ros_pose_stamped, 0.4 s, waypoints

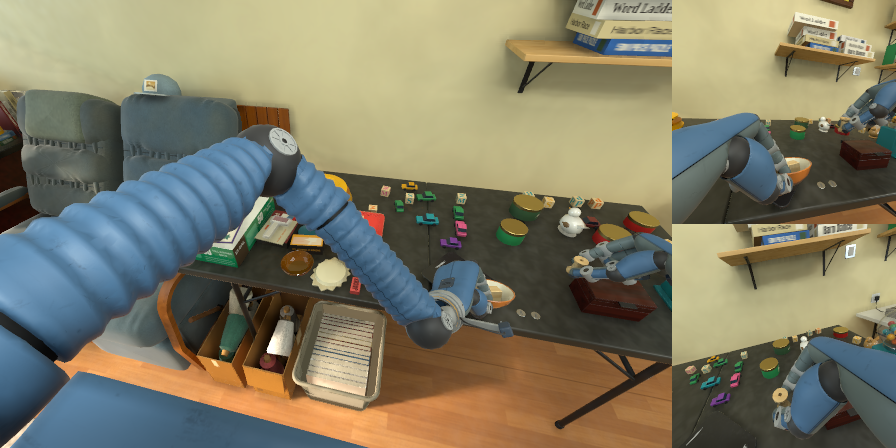R 718 -502 189, 29 58 -76, 89 -45 0, 11, tips 26 49 197, 29 99 200, 11 73 101, -19 69 90. L 617 -276 108, 24 -62 -75, -97 -7 -25, 0, tips 27 -64 197, 31 -88 200, 11 -72 101, -19 -69 90. Camera 104 12 764, 74 17 -66, 21 -98 -1
right_pose: {position: {x: 0.7180, y: -0.5015, z: 0.1895}, orientation: {x: -0.798, y: -0.493, z: -0.294, w: 0.182}}
right_gripper: {position: 0.0106}
right_thumb: {thumb_x: 0.0264, thumb_y: 0.0493, thumb_z: 0.1974}
right_index: {index_x: 0.0287, index_y: 0.0992, index_z: 0.1999}
right_middle: {middle_x: 0.0113, middle_y: 0.0725, middle_z: 0.1007}
right_ring: {ring_x: -0.0192, ring_y: 0.0692, ring_z: 0.0901}
left_pose: {position: {x: 0.6174, y: -0.2759, z: 0.1084}, orientation: {x: 0.657, y: -0.665, z: 0.326, w: 0.140}}
left_gripper: {position: 0.0000}
left_thumb: {thumb_x: 0.0267, thumb_y: -0.0641, thumb_z: 0.1970}
left_index: {index_x: 0.0310, index_y: -0.0875, index_z: 0.2000}
left_middle: {middle_x: 0.0109, middle_y: -0.0720, middle_z: 0.1010}
left_ring: {ring_x: -0.0186, ring_y: -0.0687, ring_z: 0.0898}

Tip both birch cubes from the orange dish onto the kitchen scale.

right_pose: {position: {x: 0.7180, y: -0.5018, z: 0.1892}, orientation: {x: -0.799, y: -0.493, z: -0.293, w: 0.183}}
right_gripper: {position: 0.0000}
right_thumb: {thumb_x: 0.0293, thumb_y: 0.0702, thumb_z: 0.1914}
right_index: {index_x: 0.0317, index_y: 0.0783, index_z: 0.1928}
right_middle: {middle_x: 0.0112, middle_y: 0.0726, middle_z: 0.1007}
right_ring: {ring_x: -0.0192, ring_y: 0.0688, ring_z: 0.0902}
left_pose: {position: {x: 0.6173, y: -0.2763, z: 0.1086}, orientation: {x: 0.655, y: -0.665, z: 0.331, w: 0.139}}
left_thumb: {thumb_x: 0.0298, thumb_y: -0.0824, thumb_z: 0.1905}
left_index: {index_x: 0.0341, index_y: -0.0665, index_z: 0.1919}
left_middle: {middle_x: 0.0108, middle_y: -0.0715, middle_z: 0.1014}
left_ring: {ring_x: -0.0186, ring_y: -0.0687, ring_z: 0.0897}
